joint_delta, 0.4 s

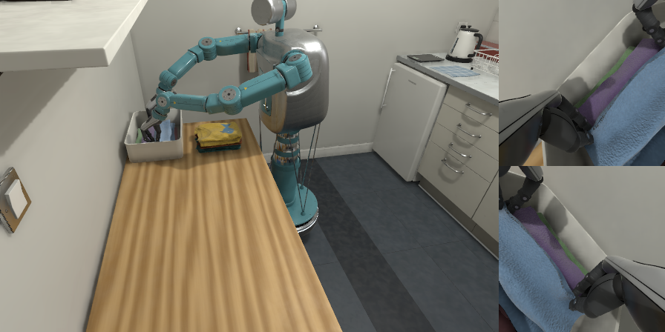R joints 96 12 -116 53 81 -42 45, 680 -114 67, -9 -1 -100, 99 12 -9, 3, tips 15 34 125, 21 52 126, 3 51 126. L joints 76 7 -60 41 43 -60 23, 695 110 67, -10 2 -100, -98 16 10, 0, tips 14 -34 125, 21 -49 125, 4 -50 127. Torso joints 277. Base. Camera 578 1413 772, -20 -80 -56, -97 25 0

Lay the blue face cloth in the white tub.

R493498497494486515510497t506545476i496471484m502484490 L492503499503491520506499t507458478i497527484m502517490
